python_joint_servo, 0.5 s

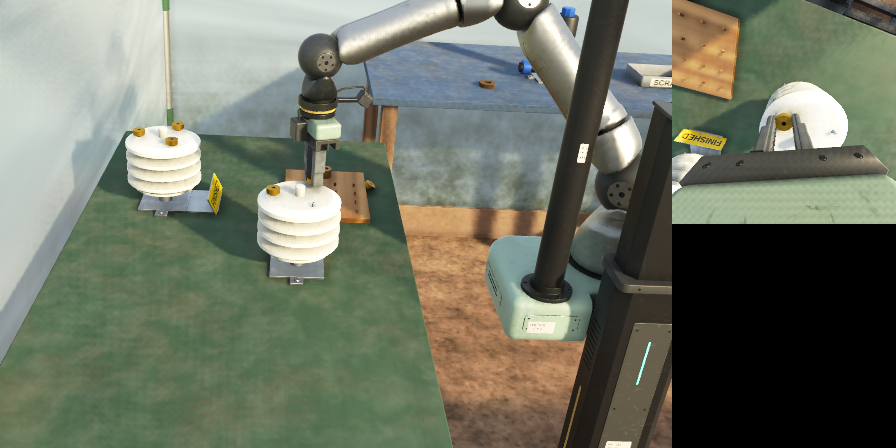R joints -57 37 43 85 -26 69 173, 83 566 165, 0 0 -100, -93 -36 0, 22. Torso joints 495. Base. Camera -1235 608 774, 88 -6 -47, -3 -100 6
arm.servo_j([-1.000, 0.638, 0.756, 1.476, -0.454, 1.205, 3.018])
arm.gripper.move(0.022)
torso.move(0.495)
base.move(0.000, 0.000, 0.000)

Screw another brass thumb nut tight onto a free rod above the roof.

arm.servo_j([-0.899, 0.709, 0.941, 1.477, -0.586, 1.251, 2.223])
arm.gripper.move(0.034)
